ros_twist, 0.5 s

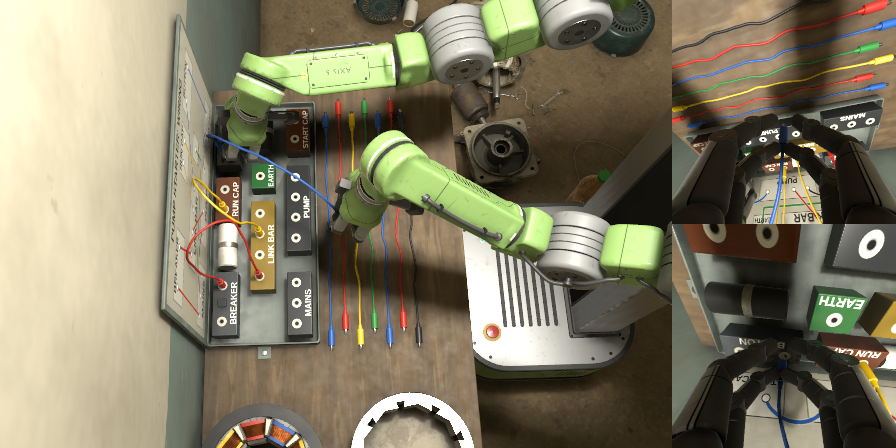R 716 -121 71, 31 -3 -95, -11 99 -6, 12, tips 18 -14 147, 18 14 147, -18 3 143, -18 -12 146. L 512 51 137, 25 -7 -96, 26 96 0, 13, tips 18 15 147, 18 -14 147, -18 -10 146, -18 8 146. Base. Camera 522 465 1274, 1 -33 -94, -100 3 -2

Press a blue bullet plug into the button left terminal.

right_twist: {linear: {x: 0.001, y: 0.000, z: -0.007}, angular: {x: 0.00, y: 0.00, z: 0.00}}
right_gripper: {position: 0.013}
right_thumb: {thumb_x: 0.000, thumb_y: 0.000, thumb_z: 0.000}
right_index: {index_x: 0.000, index_y: 0.000, index_z: 0.000}
right_middle: {middle_x: 0.000, middle_y: 0.000, middle_z: 0.000}
right_ring: {ring_x: 0.000, ring_y: 0.000, ring_z: 0.000}
left_twist: {linear: {x: 0.002, y: -0.001, z: -0.001}, angular: {x: 0.00, y: 0.00, z: 0.00}}
left_gripper: {position: 0.013}
left_thumb: {thumb_x: 0.000, thumb_y: 0.000, thumb_z: 0.000}
left_index: {index_x: 0.000, index_y: 0.000, index_z: 0.000}
left_middle: {middle_x: 0.000, middle_y: 0.000, middle_z: 0.000}
left_ring: {ring_x: 0.000, ring_y: 0.000, ring_z: 0.000}
cmd_vel: {linear: {x: 0.000, y: 0.000}, angular: {z: -0.001}}
